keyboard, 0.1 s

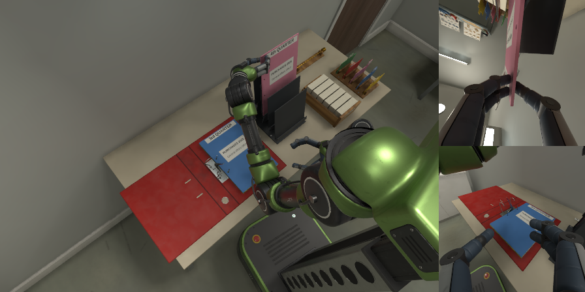R 337 942 466, -90 43 9, 3 -14 99, 59, tips 0 -39 145, 12 37 147, -12 37 146. L 209 790 786, 69 12 71, -71 30 64, 0, tips 0 7 145, 12 -8 146, -12 -8 146. Base. Camera 1922, 5 88 47, 100 -5 0

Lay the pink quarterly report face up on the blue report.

L> a10 r8 s5 k1 e1 j1
